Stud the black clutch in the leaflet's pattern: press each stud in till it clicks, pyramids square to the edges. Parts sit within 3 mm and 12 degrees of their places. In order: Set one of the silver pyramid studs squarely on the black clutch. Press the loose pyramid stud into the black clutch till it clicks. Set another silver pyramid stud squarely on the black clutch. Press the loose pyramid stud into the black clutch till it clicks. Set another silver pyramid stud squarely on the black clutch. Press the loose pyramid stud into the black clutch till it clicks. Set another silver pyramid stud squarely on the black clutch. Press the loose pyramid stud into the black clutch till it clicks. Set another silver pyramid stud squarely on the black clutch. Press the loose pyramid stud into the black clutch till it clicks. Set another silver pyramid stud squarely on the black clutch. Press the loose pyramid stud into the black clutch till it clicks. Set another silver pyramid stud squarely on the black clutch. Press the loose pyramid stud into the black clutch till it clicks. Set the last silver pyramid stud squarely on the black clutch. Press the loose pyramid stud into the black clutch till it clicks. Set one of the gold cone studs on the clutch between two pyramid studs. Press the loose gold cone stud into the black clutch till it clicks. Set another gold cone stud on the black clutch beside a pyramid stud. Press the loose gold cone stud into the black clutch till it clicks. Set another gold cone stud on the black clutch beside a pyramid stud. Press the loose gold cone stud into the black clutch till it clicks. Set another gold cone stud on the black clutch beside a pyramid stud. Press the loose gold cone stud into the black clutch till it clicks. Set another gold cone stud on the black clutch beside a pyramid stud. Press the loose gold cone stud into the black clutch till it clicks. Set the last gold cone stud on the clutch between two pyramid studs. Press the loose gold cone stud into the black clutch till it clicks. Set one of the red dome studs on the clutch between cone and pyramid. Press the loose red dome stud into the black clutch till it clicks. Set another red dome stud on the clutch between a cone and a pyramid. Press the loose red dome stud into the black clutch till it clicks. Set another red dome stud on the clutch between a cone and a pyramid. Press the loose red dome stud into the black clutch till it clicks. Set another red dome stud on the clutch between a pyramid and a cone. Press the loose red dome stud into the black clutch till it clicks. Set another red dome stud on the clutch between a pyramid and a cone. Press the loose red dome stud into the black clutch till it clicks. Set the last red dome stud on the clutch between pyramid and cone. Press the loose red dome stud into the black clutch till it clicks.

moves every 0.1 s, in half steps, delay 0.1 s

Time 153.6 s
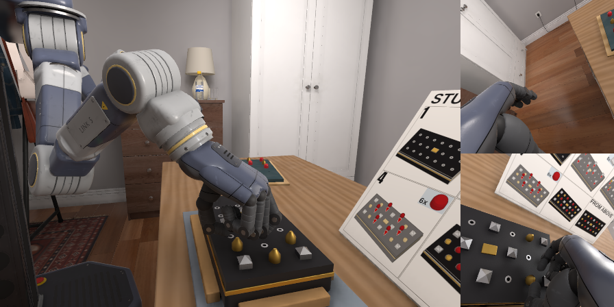C512 R499544327500600500598500482009t518530606i518564607m507543574r490540565l479539559e414529366 L414511527501600499414500448096t515512623i521394624m504394625r487393622l472396602e395507460

hold
Rt500505501i501496501
hold
Rt500504500i501495500
Rt500502500i500495500
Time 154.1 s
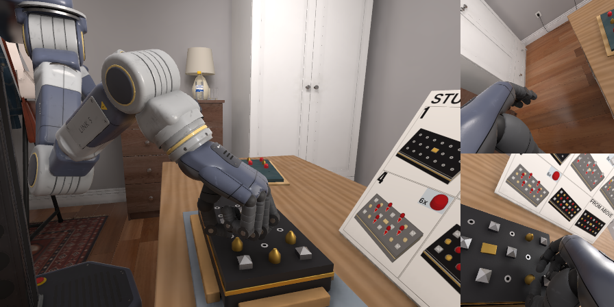C512 R499544327500600500598500482003t518534607i518561608m507543574r490540565l479539559e414529366 L414511527501600499414500448096t515512623i521394624m504394625r487393622l472396602e395507460

Ri500495500
Rt500501500i500495500
Rt500502500i501495500
Rt500503500i501495500
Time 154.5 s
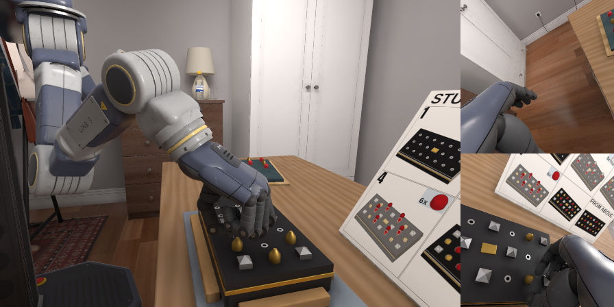C512 R499544327500600500598500482000t518535607i519555608m507543574r490540565l479539559e414529366 L414511527501600499414500448096t515512623i521394624m504394625r487393622l472396602e395507460

Rt500503500
Rt500503500
R498502500t500504499i500499499
R498510500t500505499
R496520501t500502498i500497498
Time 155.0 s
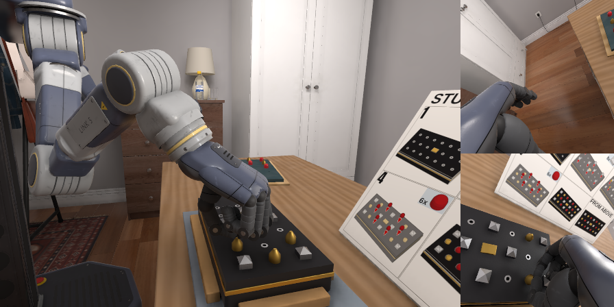C512 R499544327500600500598500482000t518539607i519551608m507543574r490540565l479539559e414529366 L414511527501600499414500448096t515512623i521394624m504394625r487393622l472396602e395507460

R496532501t501506496i501493496m500500498r500501499l500500498
R496544501t502514491i503485490m500500497r500500497
R495550503t504523485i505479485m500500497l500500497
R495552503t504524485i505479485m500500497r500500497
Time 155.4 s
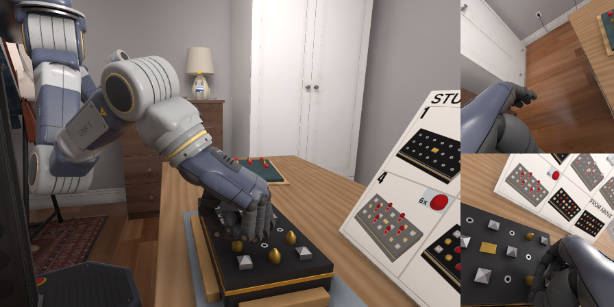C512 R500546326502600499598498482000t518539603i520551605m507544571r490540564l479539558e413530367 L413511527501600499414501448096t515512623i521394624m504394625r487393622l472396602e394507460

R495552503m500500497r500500497l501501498
Rm500500497r500500497l501501498
Rt500500504i500500504m499500505r500500505l500500504
hold
